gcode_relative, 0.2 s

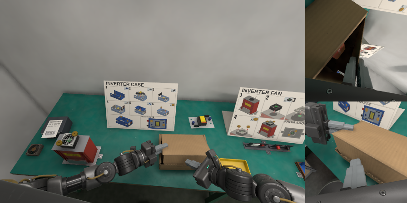R 373 -94 161, 42 63 -66, 83 -55 0, 0. L 439 17 132, 63 -73 -25, 41 4 91, 5. Base. Camera 126 15 812, 65 13 -75, 20 -98 0

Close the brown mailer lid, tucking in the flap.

T1 G91 G1 X22.6 Y-1.5 Z13.5 A-0.5 B0.2 C1.5 S0.3
T2 G91 G1 X0.0 Y0.0 Z0.0 A0.0 B0.0 C0.0 S1.2
